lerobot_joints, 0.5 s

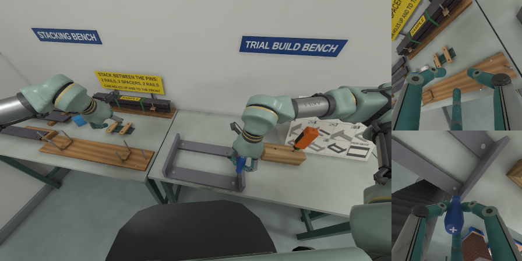R joints 101 47 -101 135 -119 103 -23, 355 -198 181, -1 -5 -100, -20 -98 5, 21, tips 0 -21 147, 14 8 145, -17 10 144. L joints 99 60 -95 115 -141 91 -76, 564 331 248, 54 8 -84, -22 -95 -23, 48, tips 0 31 146, 28 -16 147, -28 -16 146. Torso joints 443. Base. Camera 107 -5 621, 70 -5 -71, -7 -100 0
{"right_j1.pos": 100.6, "right_j2.pos": 46.6, "right_j3.pos": -100.9, "right_j4.pos": 134.6, "right_j5.pos": -118.9, "right_j6.pos": 102.9, "right_j7.pos": -23.4, "right_grip.pos": 15, "right_thumb_x.pos": 0.0, "right_thumb_y.pos": -20.6, "right_thumb_z.pos": 146.8, "right_index_x.pos": 13.8, "right_index_y.pos": 8.3, "right_index_z.pos": 144.6, "right_middle_x.pos": -16.6, "right_middle_y.pos": 9.9, "right_middle_z.pos": 144.5, "left_j1.pos": 99.3, "left_j2.pos": 60.5, "left_j3.pos": -94.6, "left_j4.pos": 114.6, "left_j5.pos": -141.4, "left_j6.pos": 90.8, "left_j7.pos": -76.0, "left_grip.pos": 33, "left_thumb_x.pos": 0.0, "left_thumb_y.pos": 31.4, "left_thumb_z.pos": 146.1, "left_index_x.pos": 27.7, "left_index_y.pos": -15.9, "left_index_z.pos": 146.5, "left_middle_x.pos": -27.7, "left_middle_y.pos": -15.9, "left_middle_z.pos": 146.5, "t1.pos": 443.1, "forward.pos": 0.0, "left.pos": 0.0, "turn_left.pos": 0.0}

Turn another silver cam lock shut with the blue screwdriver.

{"right_j1.pos": 101.1, "right_j2.pos": 46.0, "right_j3.pos": -101.4, "right_j4.pos": 136.8, "right_j5.pos": -118.5, "right_j6.pos": 102.3, "right_j7.pos": -28.0, "right_grip.pos": 5, "right_thumb_x.pos": -1.0, "right_thumb_y.pos": -0.7, "right_thumb_z.pos": 136.8, "right_index_x.pos": 7.0, "right_index_y.pos": -0.9, "right_index_z.pos": 140.0, "right_middle_x.pos": -0.5, "right_middle_y.pos": -8.1, "right_middle_z.pos": 132.4, "left_j1.pos": 99.2, "left_j2.pos": 60.5, "left_j3.pos": -94.5, "left_j4.pos": 114.6, "left_j5.pos": -141.4, "left_j6.pos": 90.8, "left_j7.pos": -76.0, "left_grip.pos": 33, "left_thumb_x.pos": 0.0, "left_thumb_y.pos": 31.4, "left_thumb_z.pos": 146.1, "left_index_x.pos": 27.6, "left_index_y.pos": -16.2, "left_index_z.pos": 146.1, "left_middle_x.pos": -27.7, "left_middle_y.pos": -16.1, "left_middle_z.pos": 146.1, "t1.pos": 443.1, "forward.pos": 0.0, "left.pos": 0.1, "turn_left.pos": 0.0}
